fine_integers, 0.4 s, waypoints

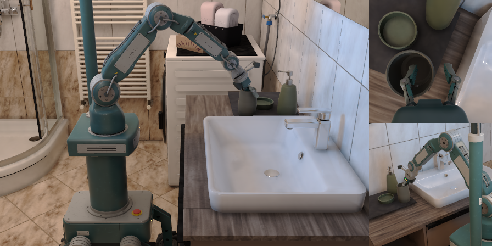R 646 161 128, 56 17 -81, 41 -91 9, 49. Base. Camera 346 -1703 787, 0 92 -39, 100 0 -1
64607,16097,12753,-28782,-6679,-9428,4932,0,0,0

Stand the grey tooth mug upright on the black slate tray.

63048,15638,15147,-28762,-6652,-9455,4931,-1,-19,-1
